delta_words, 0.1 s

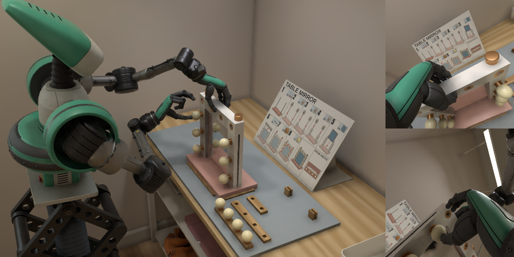R -26 766 1535, 98 17 6, 14 -92 36, 56, tips 8 6 124, 24 78 126, 6 78 125, -10 40 66, -21 39 60. L 76 725 1435, 9 98 -17, -91 1 -42, 30, tips 16 -32 123, 21 -77 126, 4 -77 127, -13 -78 122, -27 -78 109. Base. Camera 1026, -1 49 87, 100 2 0

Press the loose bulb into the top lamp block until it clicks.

R right 12 away 2 tipaway 1 ccw 1 tipright 2 close 16t521533497i500500500m500500500r500500499l500500500 L left 4 near 2 tipleft 1 close 15t503471487i499527493m500517495r500506500l499503500 B500500500
